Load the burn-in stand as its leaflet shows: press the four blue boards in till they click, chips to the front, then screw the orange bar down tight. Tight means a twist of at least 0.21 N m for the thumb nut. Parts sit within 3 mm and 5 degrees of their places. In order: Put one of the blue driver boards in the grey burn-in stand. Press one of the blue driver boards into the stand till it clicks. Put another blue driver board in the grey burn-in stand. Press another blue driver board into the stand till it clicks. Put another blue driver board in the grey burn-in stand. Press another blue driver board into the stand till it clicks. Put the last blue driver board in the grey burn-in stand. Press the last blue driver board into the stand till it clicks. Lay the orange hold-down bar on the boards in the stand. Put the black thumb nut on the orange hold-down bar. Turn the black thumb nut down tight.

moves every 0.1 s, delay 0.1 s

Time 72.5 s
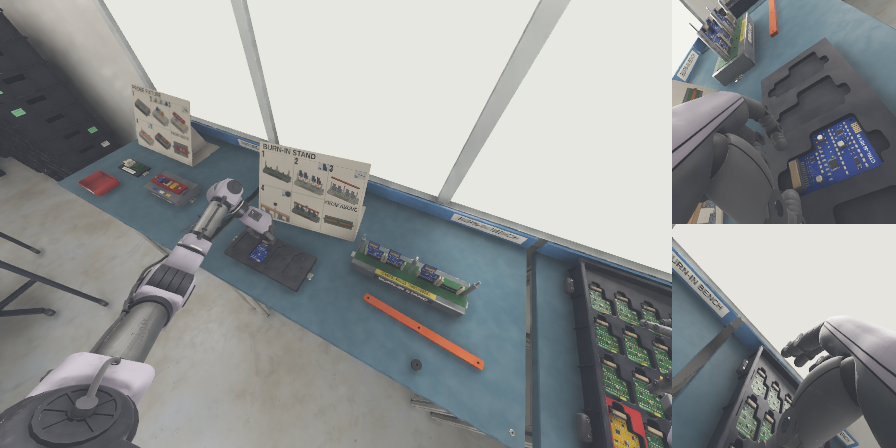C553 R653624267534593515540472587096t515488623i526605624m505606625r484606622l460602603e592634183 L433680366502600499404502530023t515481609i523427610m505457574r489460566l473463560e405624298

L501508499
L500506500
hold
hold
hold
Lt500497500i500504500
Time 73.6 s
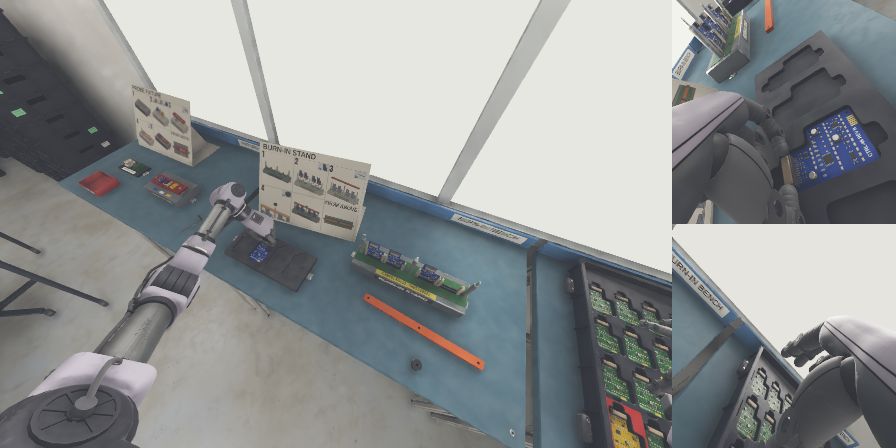C553 R653625267534593515540472587096t515488623i526605624m505606625r484606622l460602603e592634183 L433683366502600499405502530016t515476608i523434610m505457574r489460566l473463560e407626298

Lt501498499i500504498l500500499
Lt501489497i499512494m500500497r500500498l500500498
Lt501486496i499514493r500500497l500500497
Lt501488496i499512494m500500497r500500497
L500500499t502486495i499514493m500500497r500500497l500500498
L500498499t502485495i499515493m500500497r500500497l500500498
L500495499i499516492m500500497l500500498
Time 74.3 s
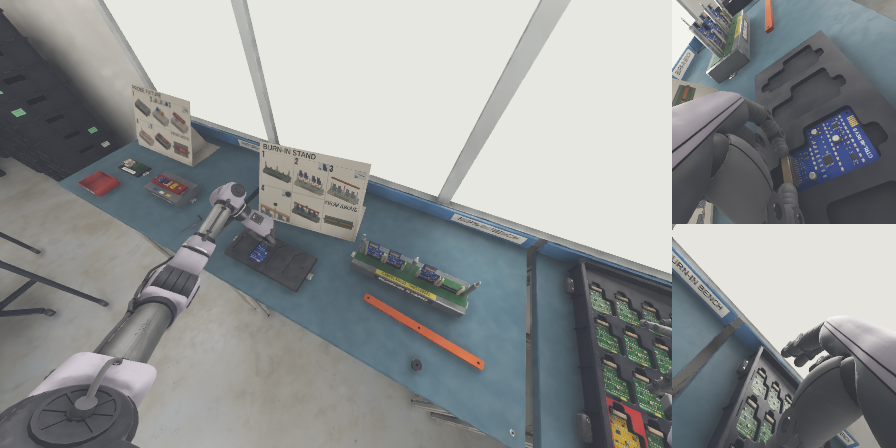C553 R653625267534593515540472587096t515488623i526605624m505606625r484606622l460602603e592634183 L433683366502600499405502530014t515475608i523435609m505457570r489460562l473463556e407626298

L500492500m500500497r500499497l500500498
L500493501t502486495i499514493m500500497l500499498
L500495502t502488495i499513494m500500497r500499497l500499498
L500498504t501489496i499511495m500500497r500499498l500499498
L500501508t501490496m500499498
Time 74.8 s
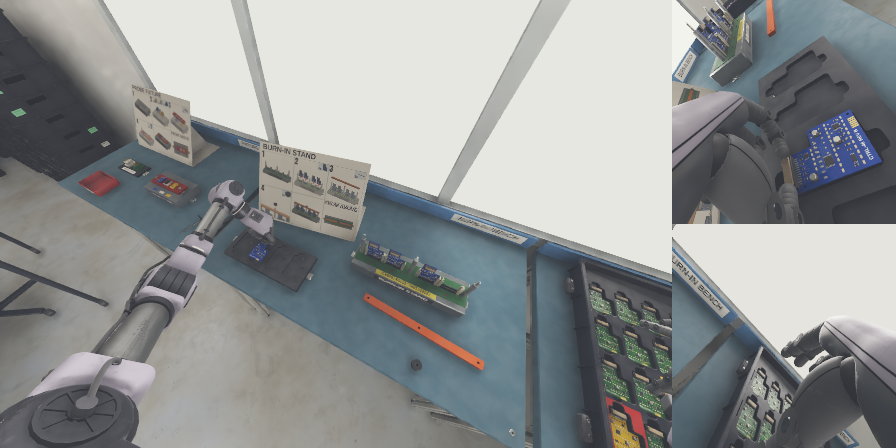C553 R653624267534593515540472587096t515488623i526605624m505606625r484606622l460602603e592634183 L434681366502600499405502530014t515475609i522435610m505457566r488459558l473462553e406625298

L501503509i499510495r500499499l500499499
L502504506t502491497m500499499l500499499
L501503502t502492497i499509496l500499499
L500502500l500499499
L500501500
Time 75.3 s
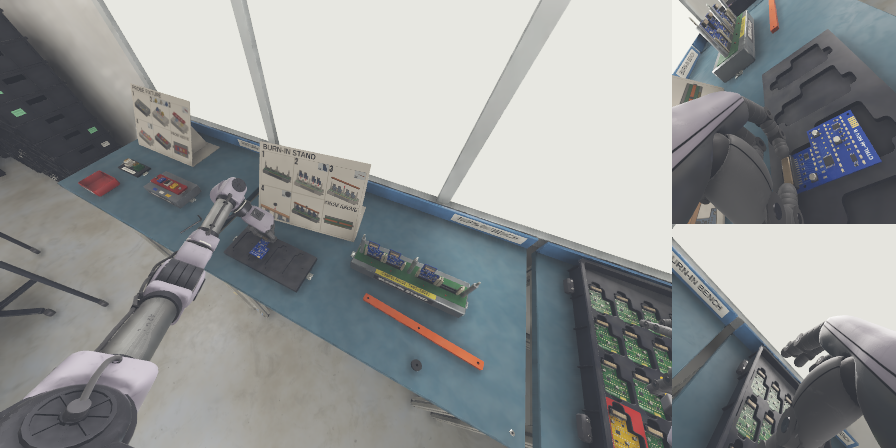C553 R653624267534593515540472587096t515488623i526605624m505606625r484606622l460602603e592634183 L434681369502600499405502530014t515475608i522435610m505455563r488457556l472460551e410624301

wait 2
Lt501496499i500505498
Lt499500500i500501500
Lt500501500i500499500
hold
Lt500502500i500499500
Li500499500
Lt500506501i500495500
Lt500504500
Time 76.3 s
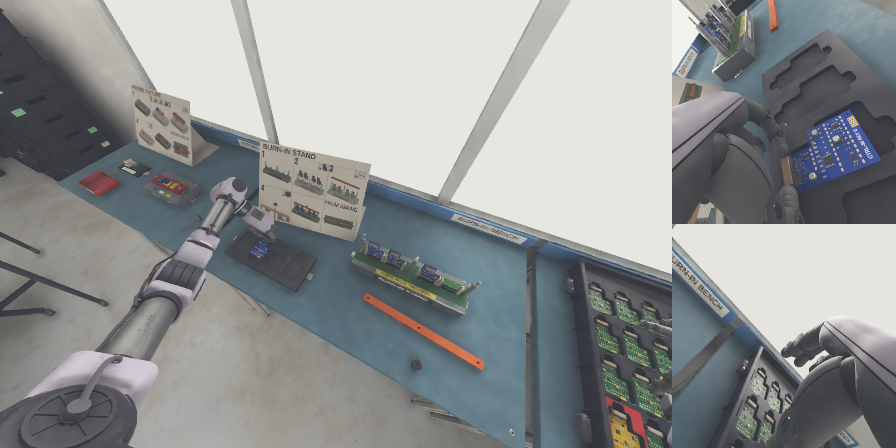C553 R653625267534593515540472587096t515488623i526605624m505606625r484606622l460602603e592634183 L434682369502600499405502530018t515477608i523433610m505455563r488457556l472460551e410624301

Lt500502500i500496500m500501503r500501503l500501503
Lt500498500m500501507r500502506l501502505
L500501500t501498500m500502507r500503507l501502506
L500502500m500500506r500501505l500501505
L500503500i500500499m500500505r500500504
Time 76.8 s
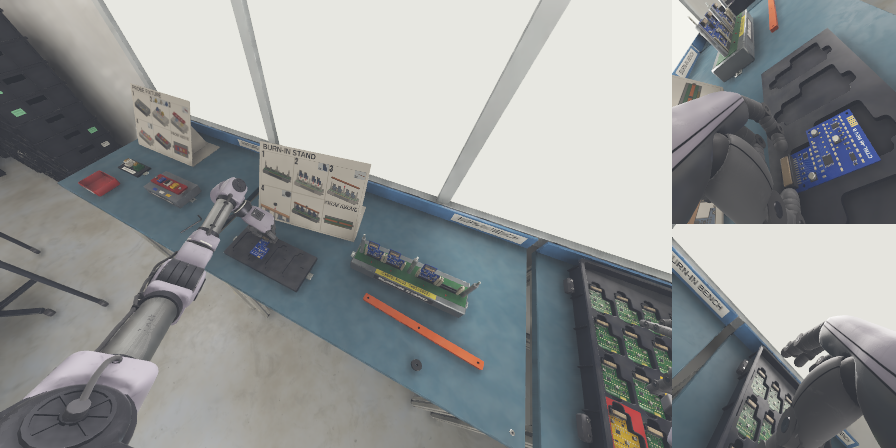C553 R653624267534593515540472587096t515488623i526605624m505606625r484606622l460602603e592634183 L434682369502600499405502530021t515479609i523428610m505457570r489460563l473462556e410624301

L500503500500501500500l500500502
Lr500500502
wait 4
L501500500
L501500499
hold
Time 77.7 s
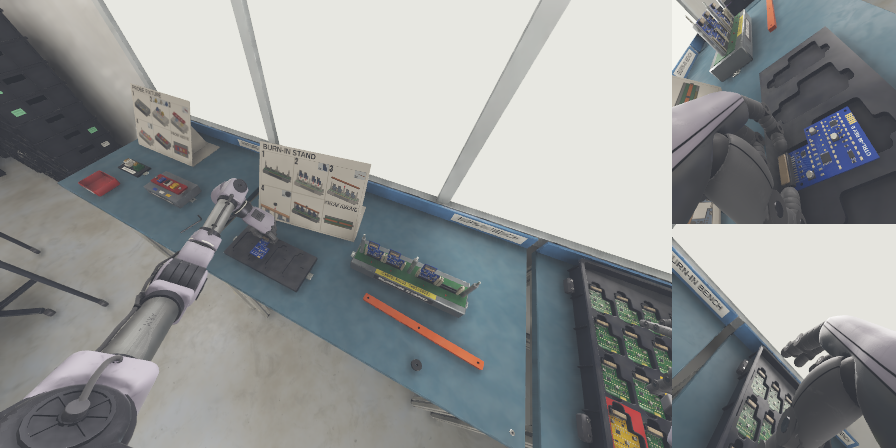C553 R653625267534593515540472587096t515488623i526605624m505606625r484606622l460602603e592634183 L434683369502600499405502531021t516479609i523428609m505457574r489460566l473462559e411624301

hold
hold
L501500500500502500500
L501501499500503500500
hold
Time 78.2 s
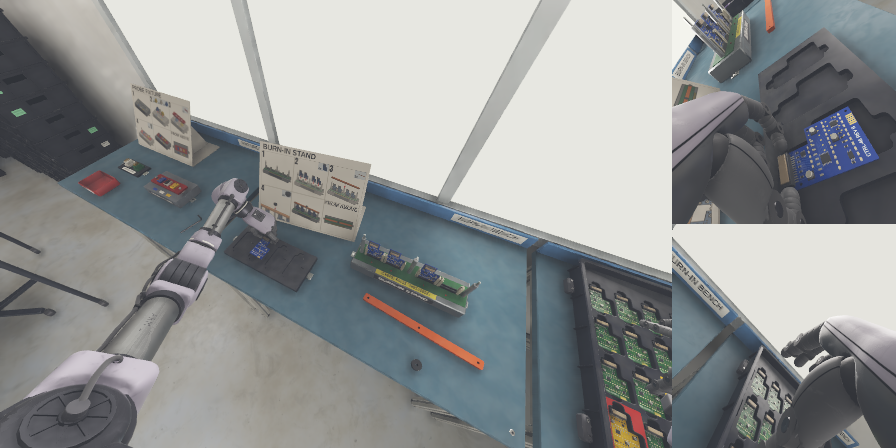C553 R653625267534593515540472587096t515488623i526605624m505606625r484606622l460602603e592634183 L434683369502600499405502532021t516479609i523428609m505457574r489460566l473462559e411624301

hold
hold
Lt500497500i500503500
L501500500t500495500i500505500
hold
Lt500501500i500501500
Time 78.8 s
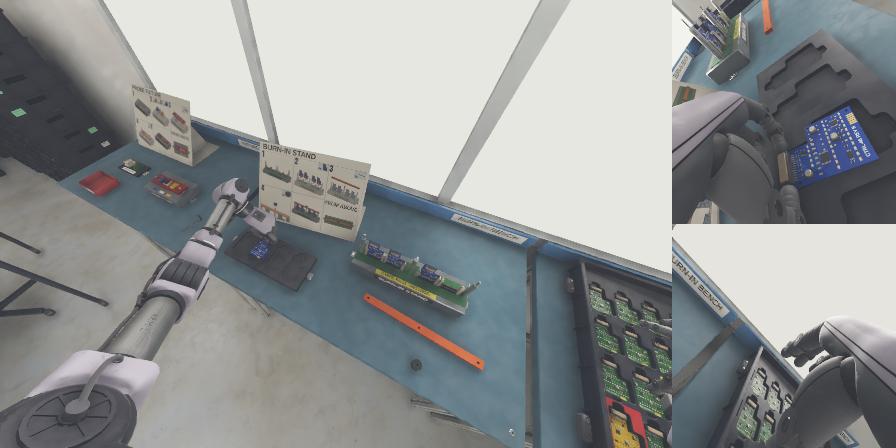C553 R653625267534593515540472587096t515488623i526605624m505606625r484606622l460602603e592634183 L434683368502600499406502534018t516477609i523430610m505457574r489460566l473462559e412624301

Lt501497498i500504498m500500499r500500499
Li500505498m500500498r500500498l500500499
Lt500496499
L500498500t500495499m500500498r500500498l500500498
L500495500t500494499i499506498
L499492500t501493499m500500498r500500498
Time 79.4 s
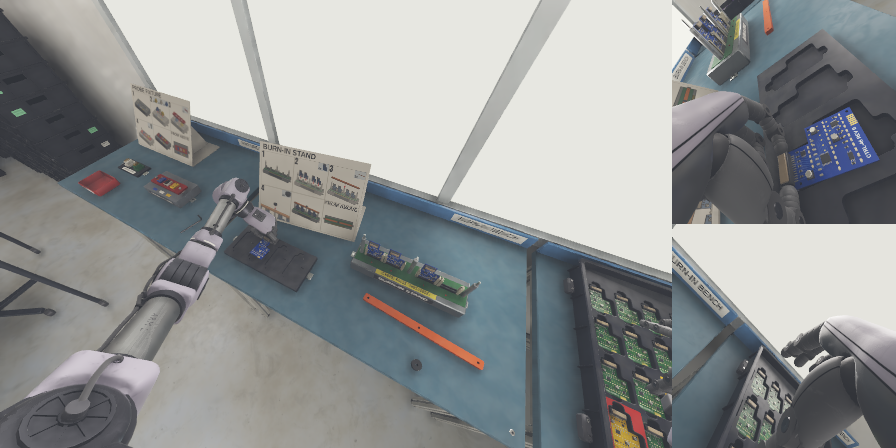C553 R653624267534593515540472587096t515488623i526605624m505606625r484606622l460602603e592634183 L435683368502600499406502534018t515477608i523431609m505457571r489460564l473462557e412624301

L500487500t501492498i500507497l500500499
L500480499
L505475498502500499500t501491497i499509497m500499499r500499499
L512473496505500497500
L523475491509500495500t501490497i499510496m500500499l500499499
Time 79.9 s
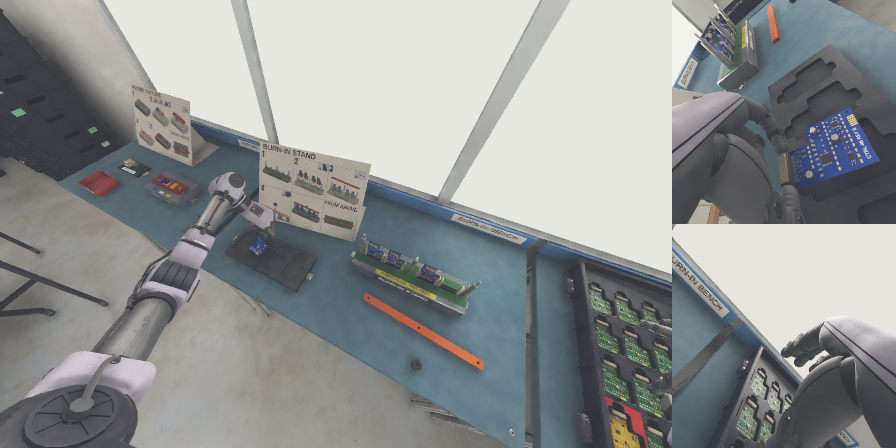C553 R653624267534593515540472587096t515488623i526605624m505606625r484606622l460602603e592634183 L435675368502600500406502534018t515477609i523431610m505457570r489459562l473462556e407623300

L534479486513499492500t501489496i499511495m500500499r500500499
L542483482516499490500
L545484481517500489500t501487496i499512495m500500499r500500499l500500499
L546484482518500489500
L547484482518499489500t502486495i499514494m500500499r500500499l500500499
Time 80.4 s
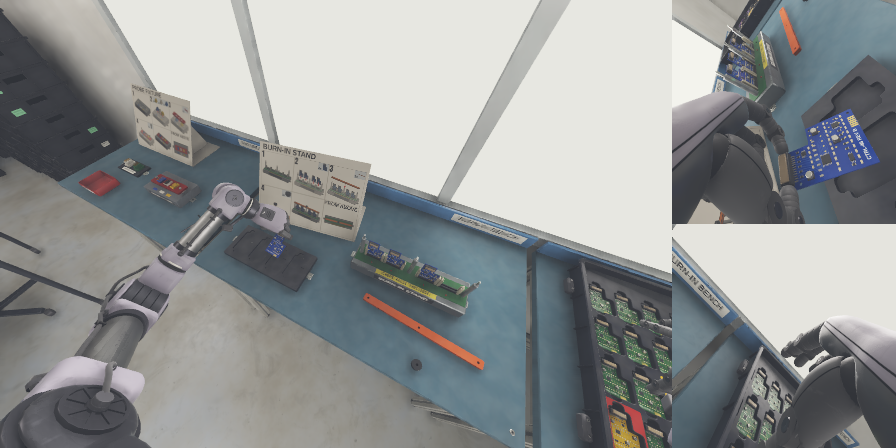C553 R653625267533593515540472587096t515488623i526605624m505606625r484606622l460602603e592634183 L455663361516595526406506534018t515477609i523431610m505456568r488459560l473461555e393625289

L545485483518499490500t502485495i499514493m500500499l500500499
L541486484518500490500i499515493m500500499r500499499
L535487487519500489500t502484494m500500499r500499499
L527488490519500489500t502483494i499516492m500500498l500499499
L521490493518499490500
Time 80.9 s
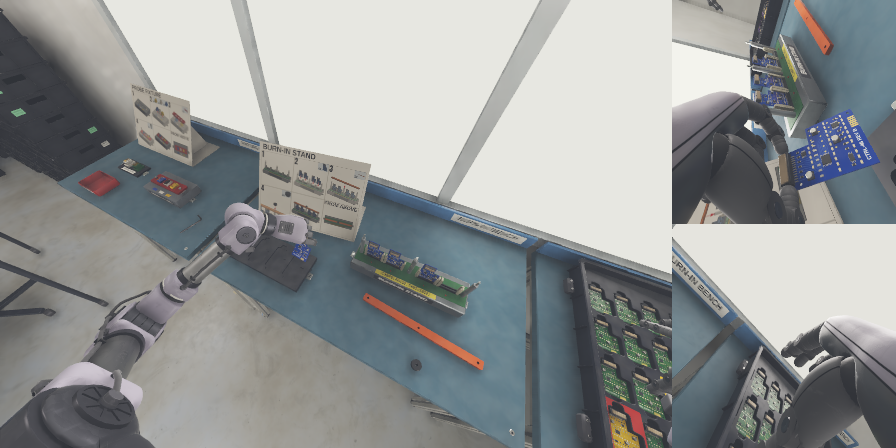C553 R653624267534593515540472587096t515488623i526605624m505606625r484606622l460602603e592634183 L475655355529580552407510536018t515477609i523431610m505456567r488458559l473461554e391632278

L518491495518499490500t503482493i499517491m500499499r500500499
L518491495518500490500
L517492495518500490500t503480492i499518490m500499499r500500498l500500499
L517492495519499490500
L517492495519499490500t502479492i498519490m500500499l500500499
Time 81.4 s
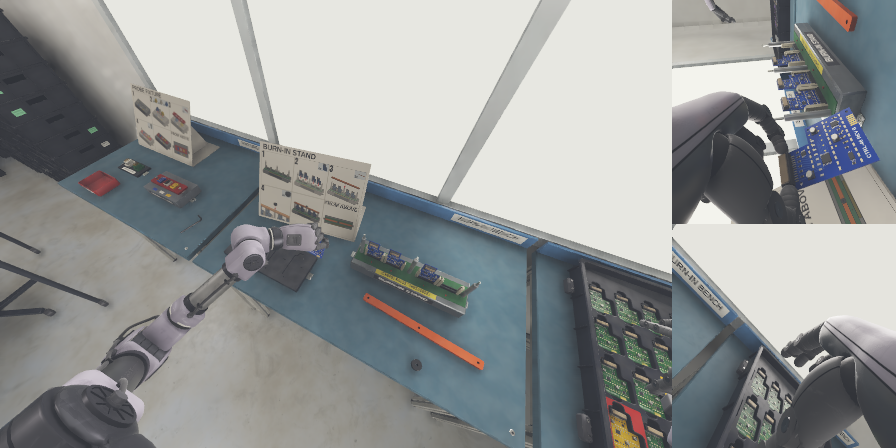C553 R653625267534593515540472587096t515488623i526605624m505606625r484606622l460602603e592634183 L486649353541550576409515539018t516477609i523431610m505455564r488458557l472460552e394640267

L518491495518499490500
L518491496518500491500
L518492496518500491500
L517493496517500491500
L514494497514499492500
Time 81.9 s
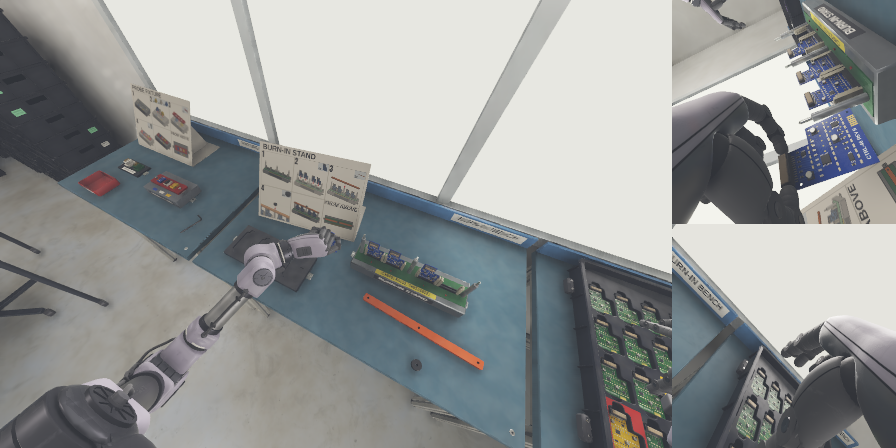C553 R653624267534593515540472587096t515488623i526605624m505606625r484606622l460602603e592634183 L496643351546516588411516543018t515477609i523431610m505455564r488458557l472460552e404649256

L509495499510499494500
L505497500506500497500
hold
hold
hold
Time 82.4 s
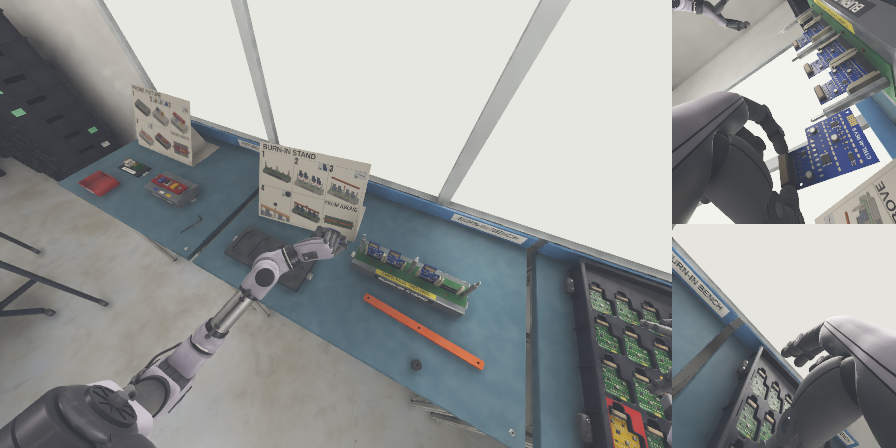C553 R653625267534593515540472587096t515488623i526605624m505606625r484606622l460602603e592634183 L499641351545501589412516545018t515477609i523431610m505455564r488458557l472460552e407651254

B500497500
B501490500
L501500499 B502480500
B503469500
B503459500
B504451500
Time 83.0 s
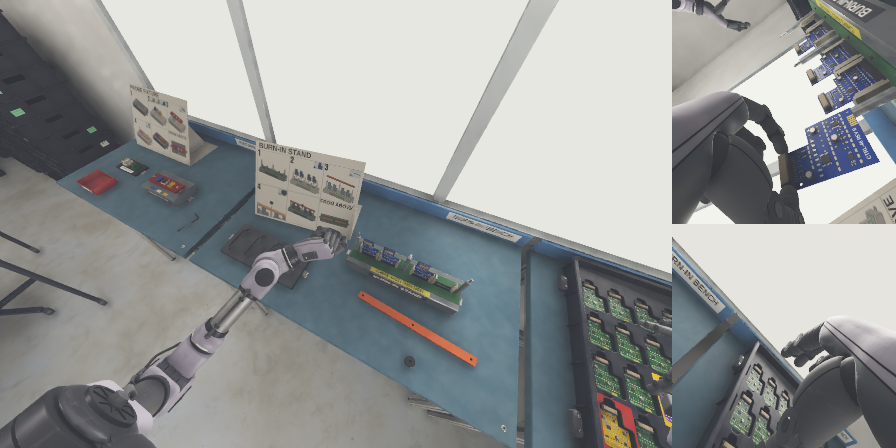C553 R653625267534593515540472587096t515488623i526605624m505606625r484606622l460602603e592634183 L499641351546501589412516545018t515477609i523431610m505455564r488458557l472460552e407651254

B504443500
B505437501
Lt503479491i498520489m500500499r500499499l500499499 B505433501
B506429500
B506429500
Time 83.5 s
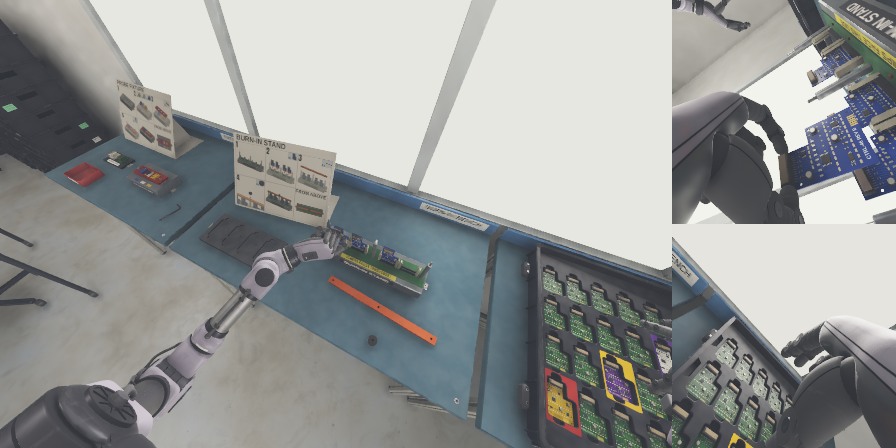C553 R653625267534593515540472587096t515488623i526605624m505606625r484606622l460602603e592634183 L499641351546501589412516545018t515477609i523431610m505455564r488458556l472460551e407651254

B506429500
B506432501
B505434500
B505440500
B504448500
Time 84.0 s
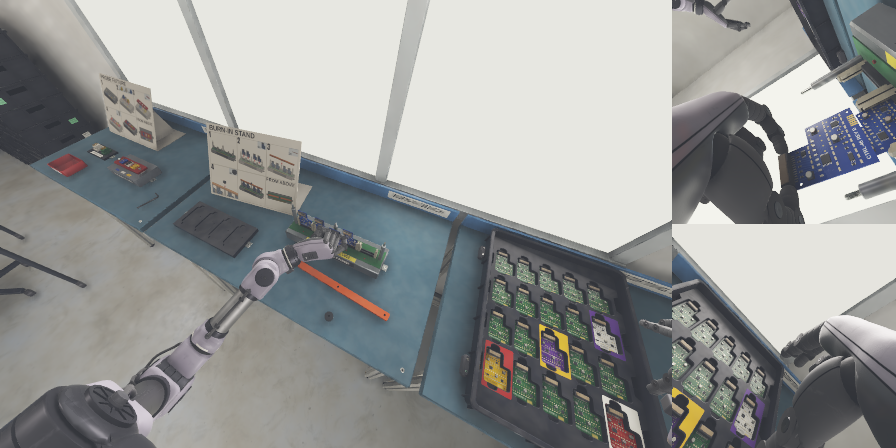C553 R653625267534593515540472587096t515488623i526605624m505606625r484606622l460602603e595634182 L499641351546501589412516545018t515477609i523431610m505455563r488457556l472459551e410651252

B504457501
B503465500
B502476500
B501486500
hold
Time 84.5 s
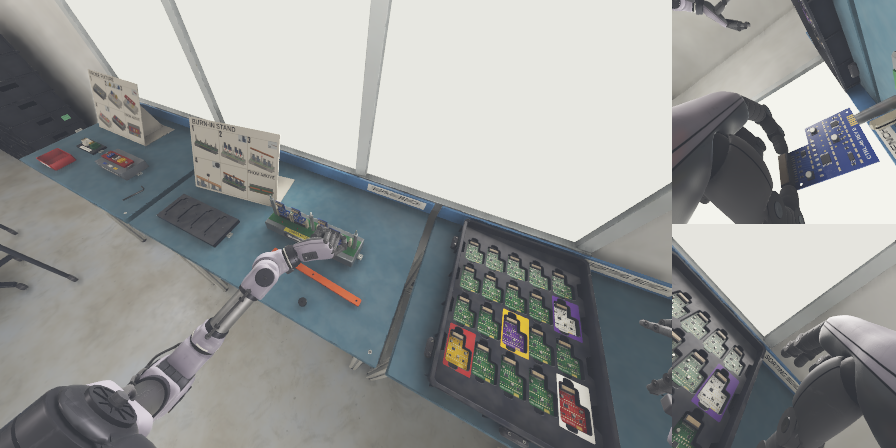C553 R653624267534593515540472587096t515488623i526605624m505606625r484606622l460602603e592634183 L499641350546501589412517545018t515477609i523431610m505455563r488457556l472459551e407651254

hold
hold
hold
hold
hold
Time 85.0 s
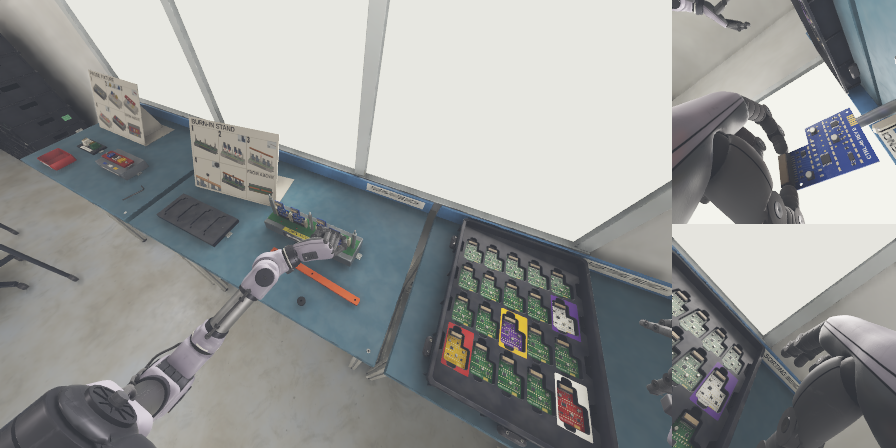C553 R653625267534593515540472587096t515488623i526605624m505606625r484606622l460602603e592634183 L499641351546501589412516545018t515477609i523431610m505455563r488457556l472459551e407651254

hold
L502500506
L503500512500500499500
L506500519499500498500
L506500523499500498500
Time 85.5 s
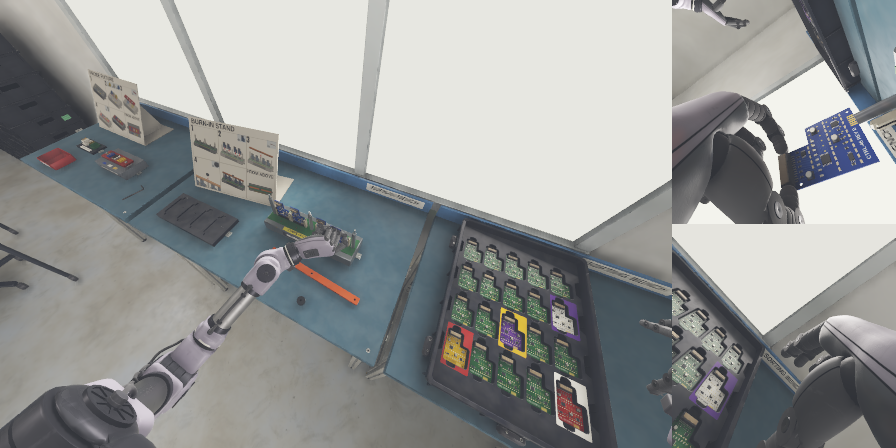C553 R653624267534593515540472587096t515488623i526605624m505606625r484606622l460602603e592634183 L500641354546501589412517545018t515477609i523431610m505455563r488457556l472459551e408651256

L507501523499500498500
L506502520499500498500
L504504513
L501505505
hold
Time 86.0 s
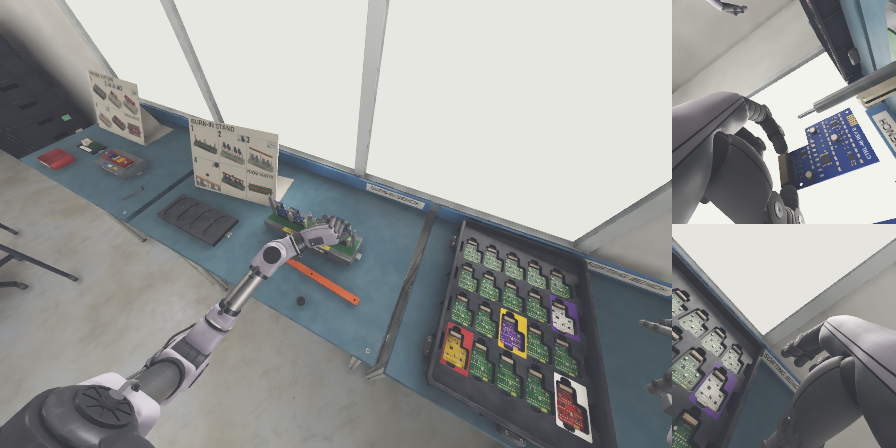C553 R653624267534593515540472587096t515488623i526605624m505606625r484606622l460602603e592634183 L503642363546501589413521545018t515477609i523431610m505455563r488457556l472459551e413650264

L499502500
hold
hold
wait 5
L500501500
L500503500500499500500
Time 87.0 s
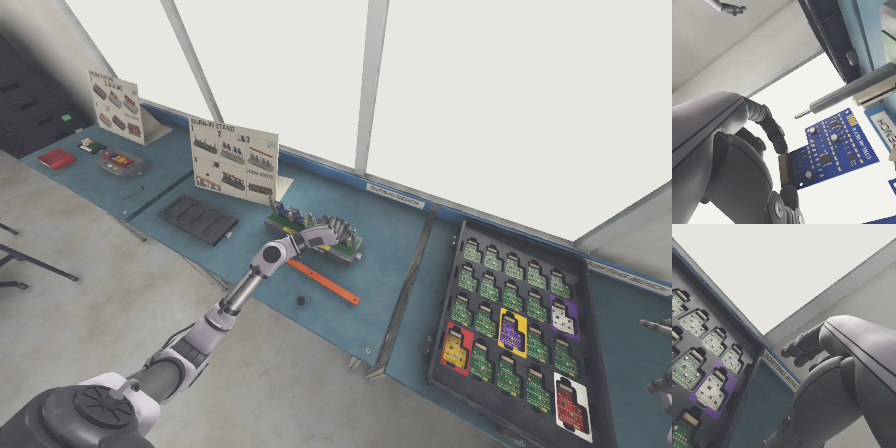C553 R653625267534593515540472587096t515488623i526605624m505606625r484606622l460602603e592634183 L503643363546501589413521545018t515477609i523431610m505455563r488457556l472459551e413650264

L500505500t504479491
L500506500
L500506500
L500505500
L500505499
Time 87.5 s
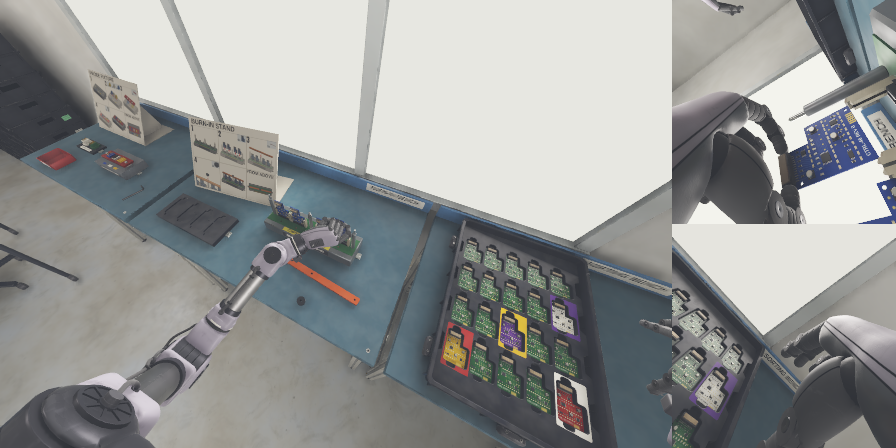C553 R653625267534593515540472587096t515488623i526605624m505606625r484606622l460602603e592634183 L503645363545501589412521544018t516477609i523431610m505455563r488457556l472459551e414650264

hold
hold
L500500500i499519490
L500501500
L500506500
L500511500
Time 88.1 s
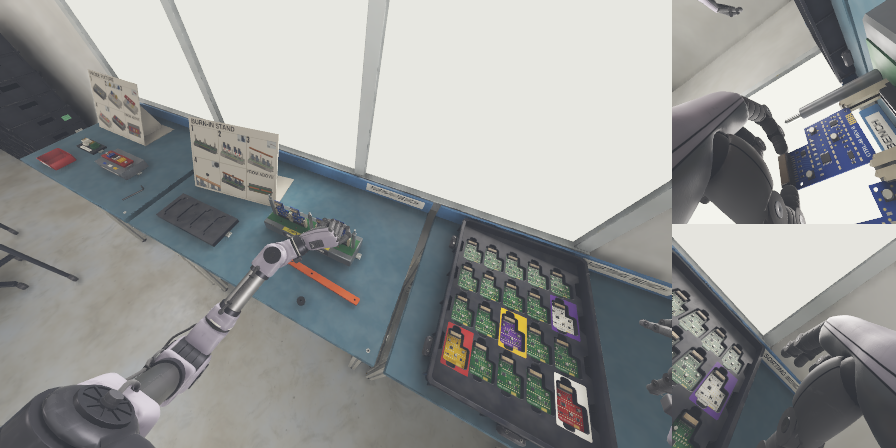C553 R653625267534593515540472587096t515488623i526605624m505606625r484606622l460602603e592634183 L502646363545501589412520544018t516477609i523431610m505455563r488457556l472459551e414650264

L500516499
L500517499
L500515500
L500510500
hold
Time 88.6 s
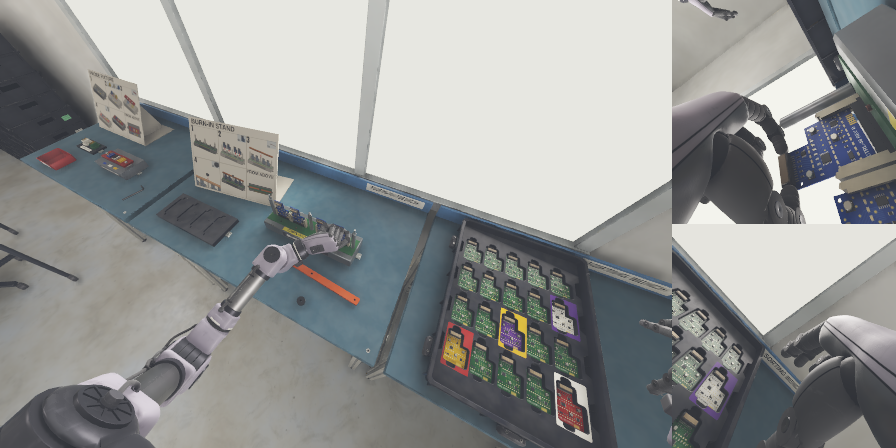C553 R653625267534593515540472587096t515488623i526605624m505606625r484606622l460602603e592634183 L502653363545501589412520544018t516477609i523431610m505455563r488457556l472459551e414650264

L500502500
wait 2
Lt503484494i499515493
Lt501494498i500505498
Lt500501500i500499500
hold
Lt500502500i500499500
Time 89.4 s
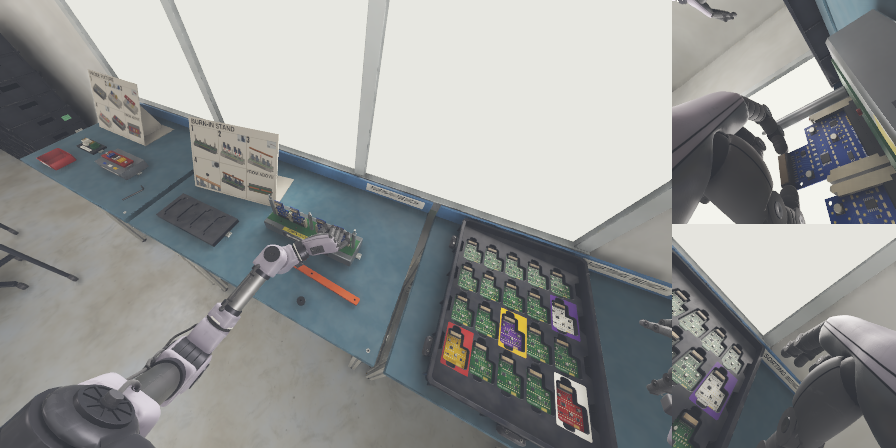C553 R653625267534593515540472587096t515488623i526605624m505606625r484606622l460602603e592634183 L502654363545501589413520544018t515477609i523431610m505455563r488457556l472459551e414650264

Lt500502500i500497500m500501502r500501502l500501502
Lm500501506r500502506l501502505
Lm500502507r500503506l501502505
L500499500m500500506r500501505l500501504
L500495500
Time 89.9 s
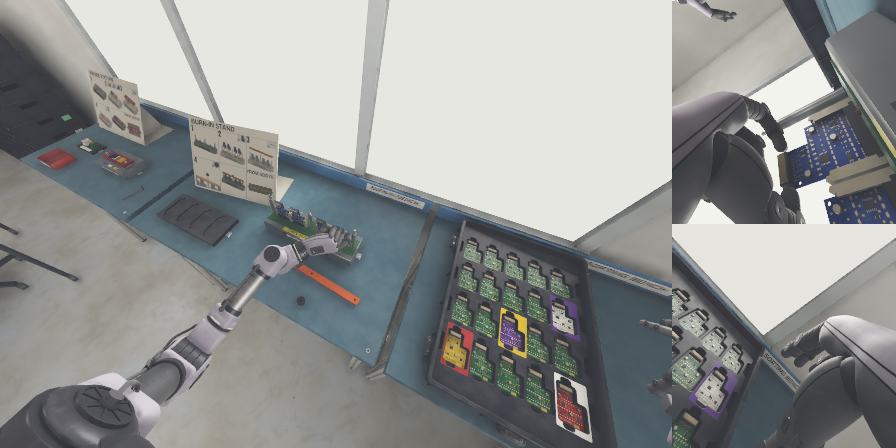C553 R653624267534593515540472587096t515488623i526605624m505606625r484606622l460602603e592634183 L502654363545501589413521544021t515479609i523428610m505457568r489459561l473462555e414650264

L500491500500499501500t500500499
L498490500499496505500
L497491501498492508500
L495492501497488511500
L494494501496486512500m500500501r500501502l500501501
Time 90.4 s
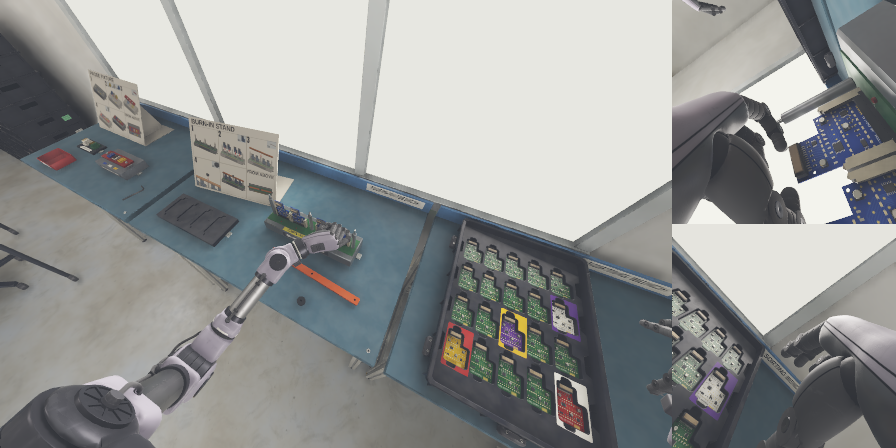C553 R653625267534593515540472587096t515488623i526605624m505606625r484606622l460602603e592634183 L501650364538506592408514537021t516479608i523428610m505456571r489459563l473462557e417652260

L494498501497488510500m500500502l500501502
L495503502498491507500m500500502r500500502
L497508501499495504500r500500501
L499510500m500500501
L500512499
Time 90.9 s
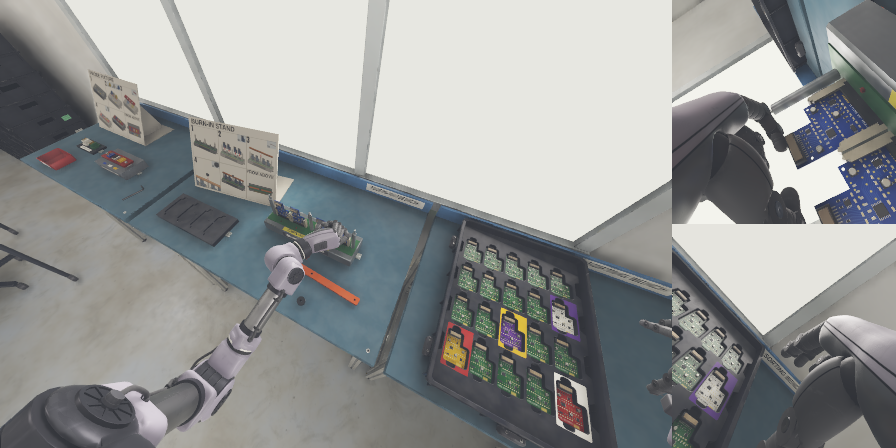C553 R653624267534593515540472587096t515488623i526605624m505606625r484606622l460602603e592634183 L498651364523514596403503523021t516479608i523428609m505456574r489460566l473463559e428656253

L499515499
L499515499i500499501
hold
hold
L499510499
L498505498i500498502
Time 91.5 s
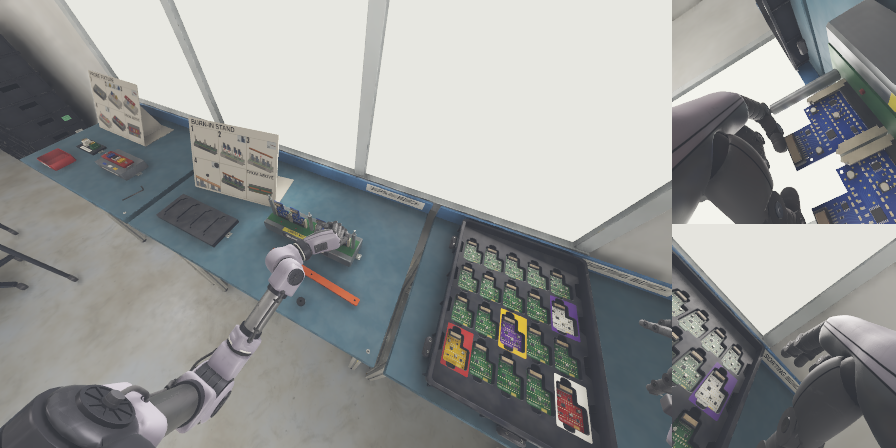C553 R653625267534593515540472587096t515488623i526605624m505606625r484606622l460602603e592634183 L499651364523513596403506523020t516479608i523430608m505456574r489460566l473463559e428656252

L496497494
L494488489i500498502
L489482484500498501500
L484484481498497499500i500501499
L479494484494494496500
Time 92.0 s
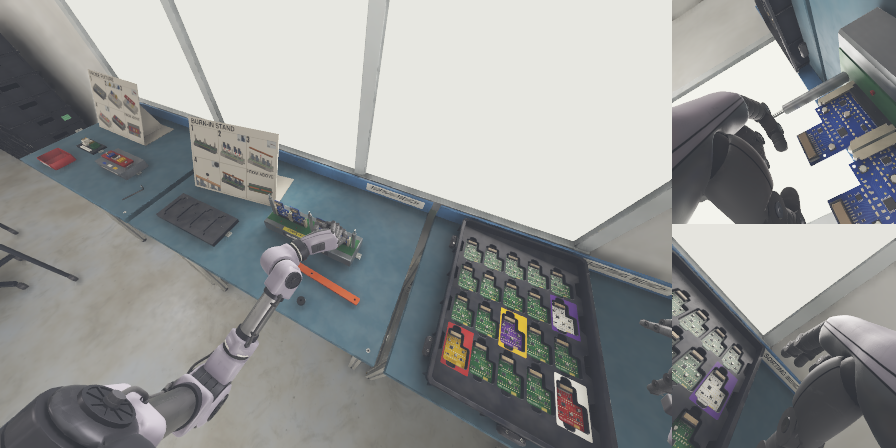C553 R653624267534593515540472587096t515488623i526605624m505606625r484606622l460602603e592634183 L497648361523514596403504522021t516479608i523427611m505456574r489460566l473463559e427656250

L476502491491491494500
L475507499490489492500
L475510503489487491500
L474512504488486491500
L474513504487486492500
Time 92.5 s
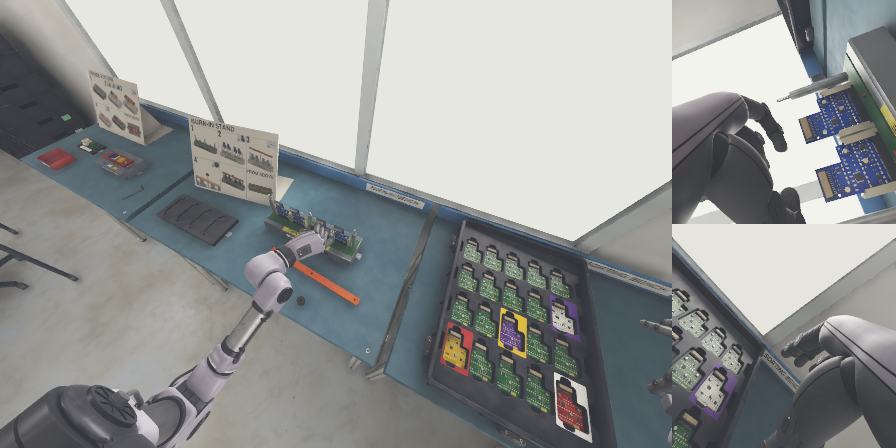C553 R653624267534593515540472587096t515488623i526605624m505606625r484606622l460602603e592634183 L483648357509528596402517505021t516479608i523428610m505456574r489460566l473463559e419656243

L474513504487487492500
L473513505487486491500
L473512505488486491500
L474512505488486491500
L476511504487486491500
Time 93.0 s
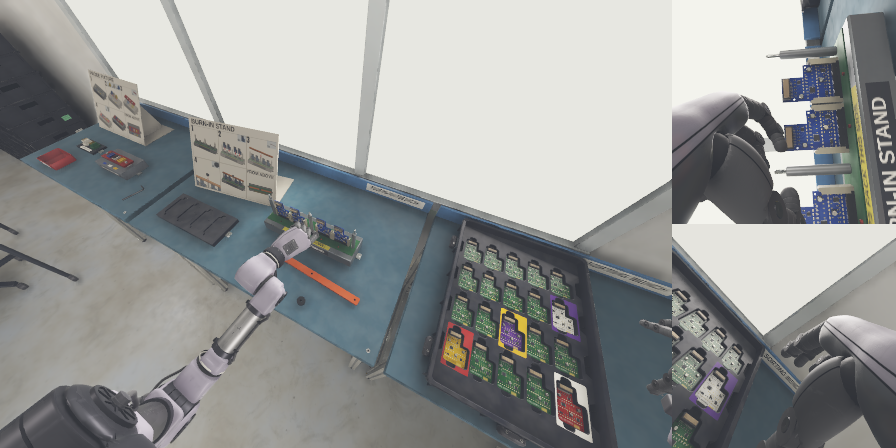C553 R653624267533593515540472587096t515488623i526605624m505606625r484606622l460602603e592634183 L469655358494549587407530477021t516479608i523428610m505456574r489460566l473463559e412654243

L479511503487486491500
L483510502488487492500
L486509501488487492500
L488507501487487491500
L489507501487486491500
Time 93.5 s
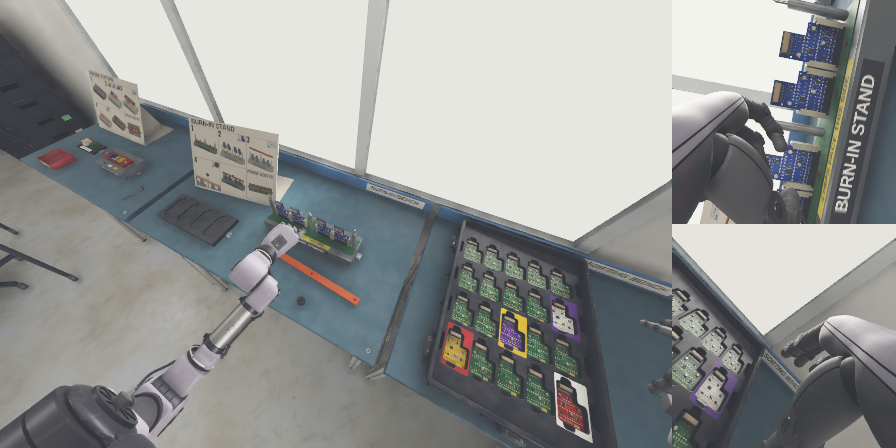C553 R653624267534593515540472587096t515488623i526605624m505606625r484606622l460602603e592634183 L459662359484568571421535449021t516479608i523428610m505456574r489460566l473463559e406652246

L490507500487487491500
L490507500488487492500
L489507501488487492500
L488508501487487492500
L488508501487487491500
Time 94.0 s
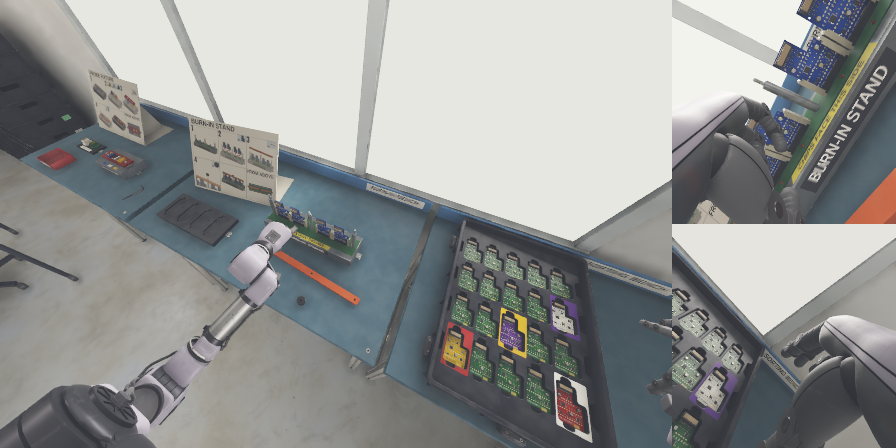C553 R653624267534593515540472587096t515488623i526605624m505606625r484606622l460602603e592634183 L453666359482585550442532425021t516479608i523428610m505456574r489460566l473463559e405651250

L488508501487486491500
L489508501488487492500
L488508501487487492500
L487508500487487491500
L487508501487487491500
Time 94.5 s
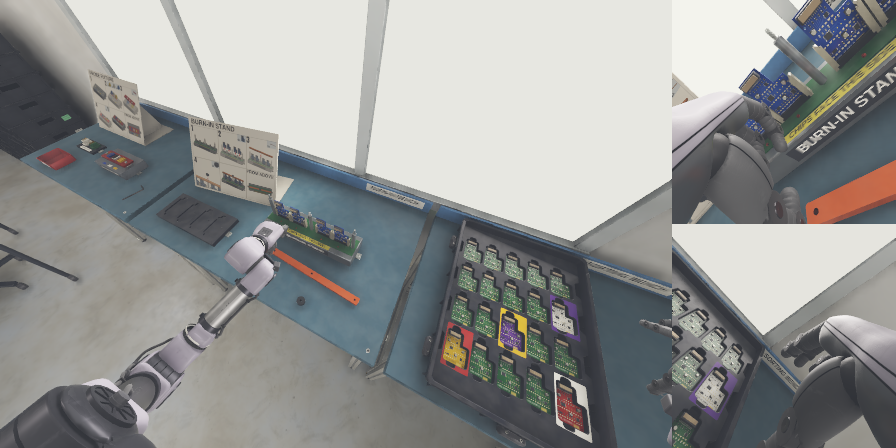C553 R653624267534593515540472587096t515488623i526605624m505606625r484606622l460602603e592634183 L448670358487595528464522410021t516479608i523428610m505456574r489460566l473463559e401648257

L488508501488487492500
L489508501489488493500
L492506500491491494500
L494504500494494496500
hold
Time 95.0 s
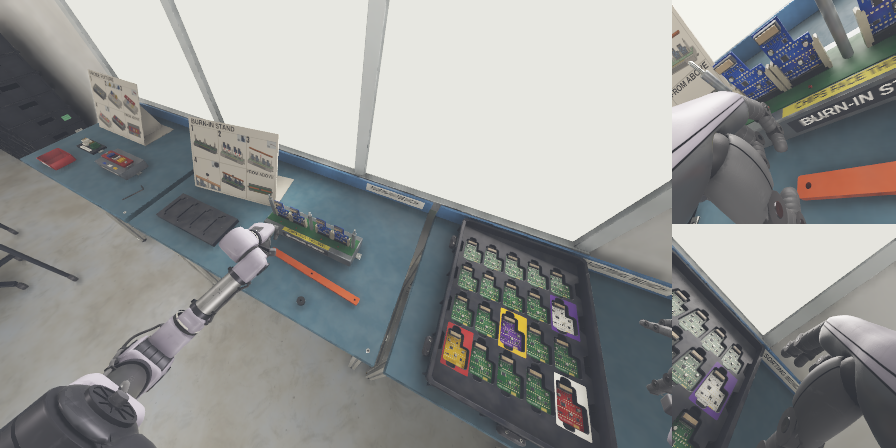C553 R653624267534593515540472587096t515488623i526605624m505606625r484606622l460602603e592634183 L442675357499600505488504401021t516479608i523428610m505456574r489460566l473463559e396643263

hold
hold
B496499496
B486494485
B471488469
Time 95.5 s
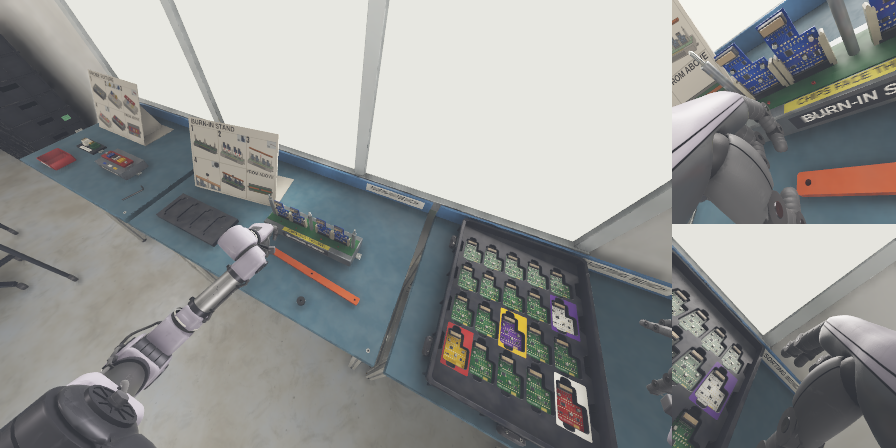C553 R653624267534593515540472587096t515488623i526605624m505606625r484606622l460602603e592634183 L441675358501600502491503400021t516479608i523428610m505456574r489460566l473463559e395642263

B458483455
B448480445
B445478441
B447479443
B455482451
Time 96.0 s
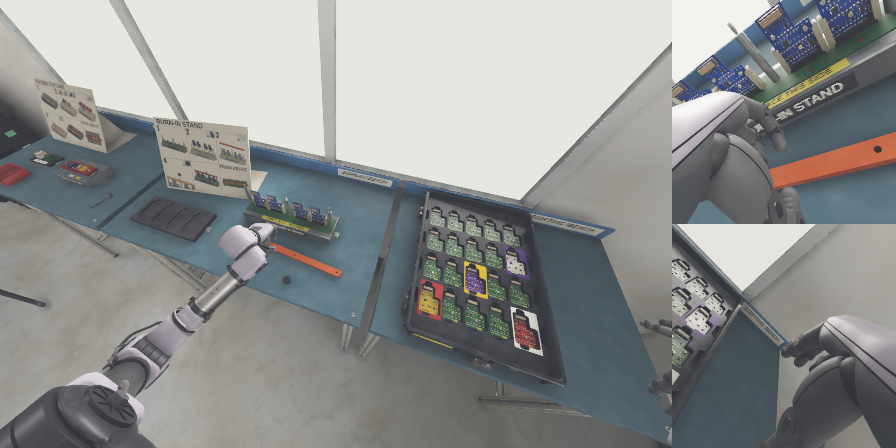C553 R653624267533593515540472587096t515488623i526605624m505606625r484606622l460602603e592634183 L441675357500600502491502400021t516479608i523428610m505456574r489460566l473463559e395642263

B467487464
B483493481
hold
hold
hold
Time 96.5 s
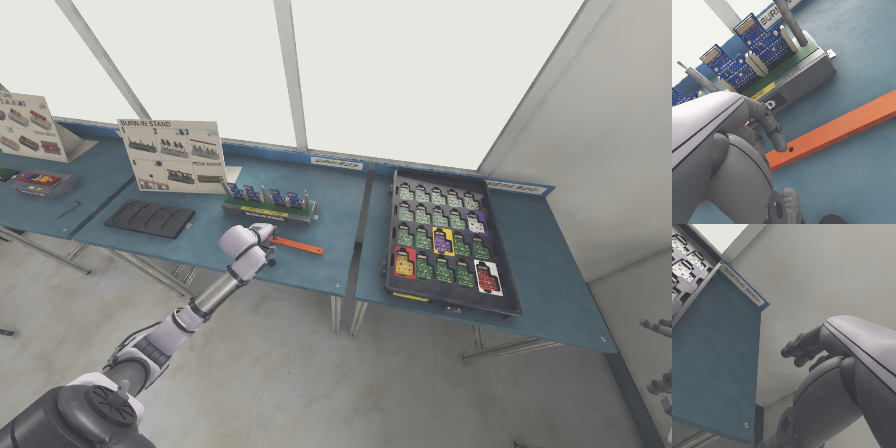C553 R653625266533593515540471587096t515488623i526605624m505606625r484606622l460602603e592634183 L441675357500600502491502400021t516479608i523428610m505456574r489460566l473463559e395642264

hold
hold
hold
L500500502
L501500511
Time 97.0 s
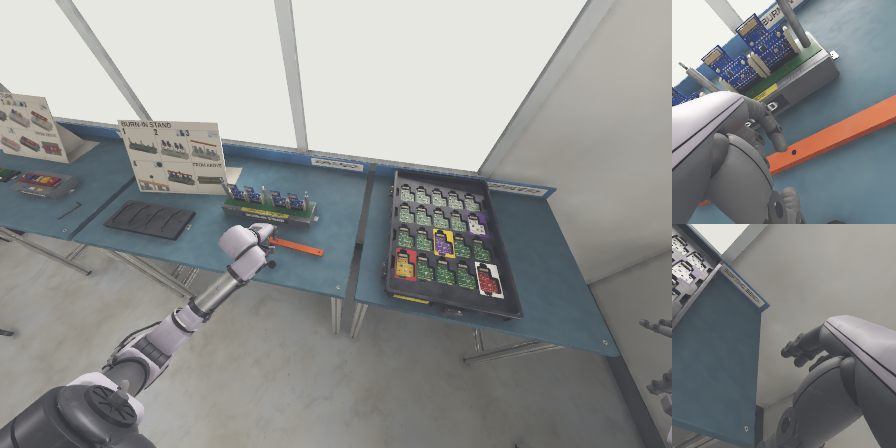C553 R653624267534593515540472587096t515488623i526605624m505606625r484606622l460602603e592634183 L441675357501600502490502400021t516479608i523428610m505456574r489460566l473463559e395642263

L503499522
L504498528
L504499527
L502500516
L501500506
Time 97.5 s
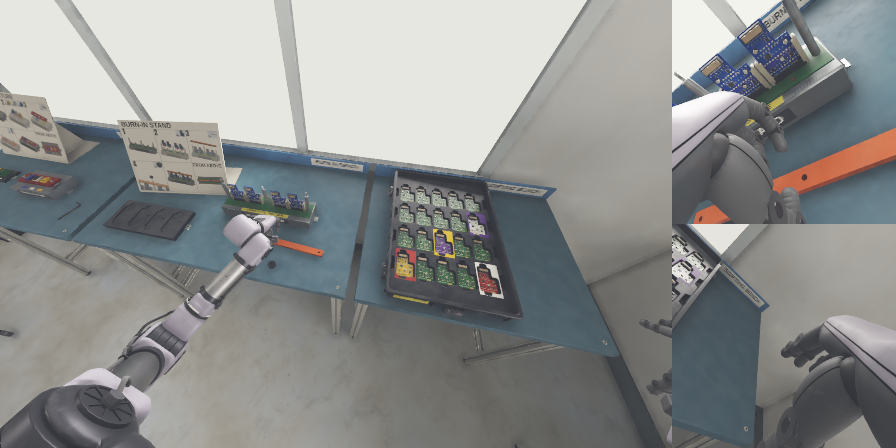C553 R653624267534593515540472587096t515488623i526605624m505606625r484606622l460602603e592634183 L442675367501600502490502400021t516479608i523428610m505456574r489460566l473463559e402643270

hold
hold
L500506500
L499513499
L499520498
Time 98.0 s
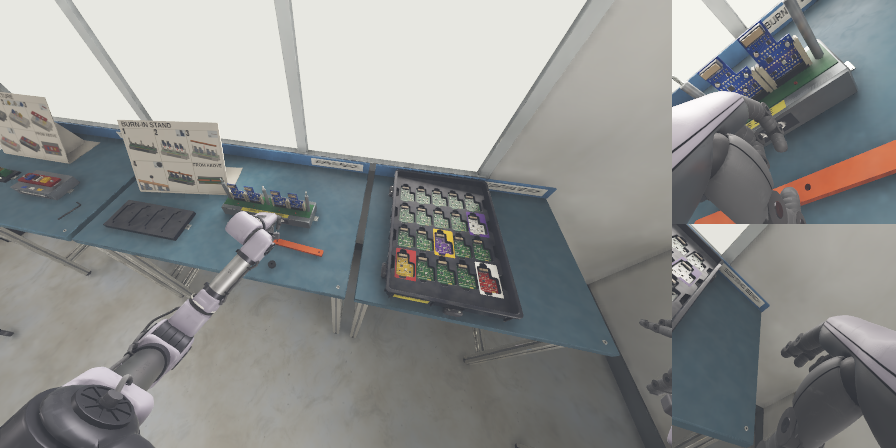C553 R653625267534593515540472587096t515488623i526605624m505606625r484606622l460602603e592634183 L442675369501600502490502400021t516479608i523428610m505456574r489460566l473463559e404644271

L498523498
L499522499
L499517500
L500511500
L500508500
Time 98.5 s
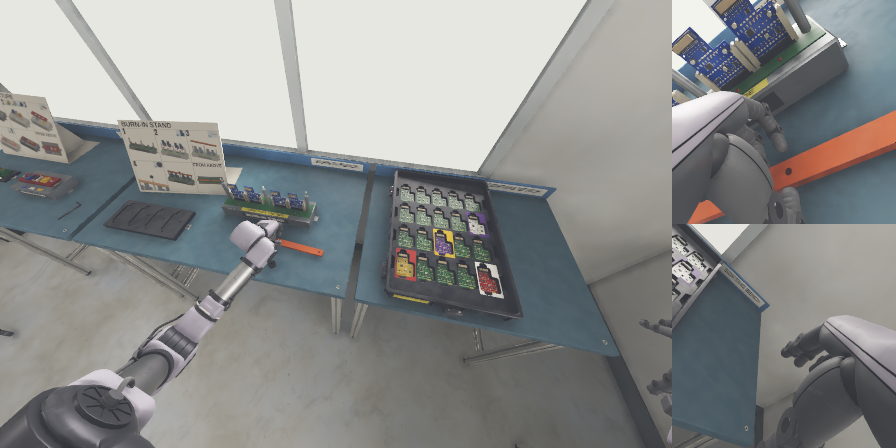C553 R653624267534593515540472587096t515488623i526605624m505606625r484606622l460602603e592634183 L442686369501600502490502400021t516479608i523428610m505456574r489460566l473463559e406646268

L500504500
hold
hold
Lt500497501i500503500
Lt500493501i499507500
Lt500490500i499510500
